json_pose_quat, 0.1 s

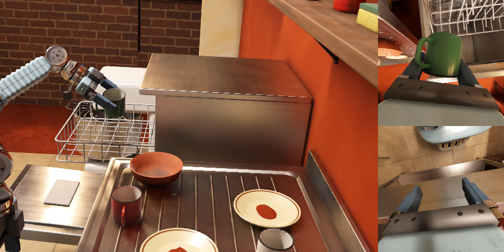R 313 -138 942, 0 0 -100, 0 100 0, 94. L 420 539 1037, 82 4 -57, 13 96 26, 73. Camera 646 -794 1529, 1 92 -39, 100 1 5
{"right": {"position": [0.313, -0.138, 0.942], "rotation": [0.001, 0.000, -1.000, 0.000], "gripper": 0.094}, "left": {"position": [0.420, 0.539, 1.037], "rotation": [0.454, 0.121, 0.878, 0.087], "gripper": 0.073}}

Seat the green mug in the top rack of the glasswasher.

{"left": {"position": [0.427, 0.575, 0.996], "rotation": [0.476, 0.037, 0.878, 0.026], "gripper": 0.063}}
